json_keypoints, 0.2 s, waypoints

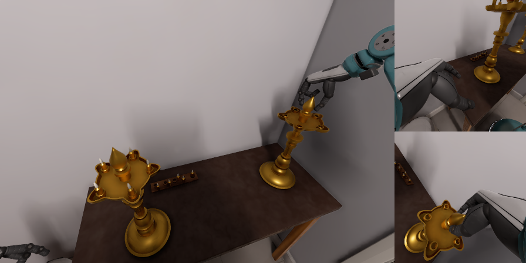R 503 -538 380, 0 0 -100, 95 32 0, 21, tips 15 20 124, 15 68 126, 6 44 75. L 362 315 149, -18 -65 -74, -96 26 0, 48, tips 15 -4 125, 15 -90 126, 6 -44 74. Base. Head -18 38. Camera 145 -27 652, 75 -24 -62, -31 -95 0
{"right": {"points": [503.0, -538.5, 500.0, 483.3, -545.0, 380.1, 522.2, -531.7, 380.0], "thumb": [14.8, 20.1, 124.4], "index": [15.1, 68.4, 126.0], "middle": [6.0, 44.1, 74.8]}, "left": {"points": [383.2, 392.5, 238.3, 329.0, 324.1, 149.3, 394.2, 306.2, 149.1], "thumb": [15.2, -4.1, 124.6], "index": [15.2, -89.6, 125.7], "middle": [6.3, -43.9, 74.3]}, "base": [0.0, 0.0, 0.000], "head": [-0.313, 0.663]}

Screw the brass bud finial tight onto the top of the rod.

{"right": {"points": [502.7, -539.4, 500.0, 490.4, -543.3, 380.1, 514.5, -535.3, 380.0], "thumb": [15.8, 29.1, 123.4], "index": [16.1, 59.4, 124.0], "middle": [6.2, 44.0, 74.3]}, "left": {"points": [383.2, 392.6, 238.3, 328.9, 324.1, 149.3, 394.2, 306.2, 149.1], "thumb": [15.1, -4.2, 124.6], "index": [15.2, -89.8, 125.7], "middle": [6.3, -43.9, 74.5]}, "base": [0.0, 0.1, 0.000]}
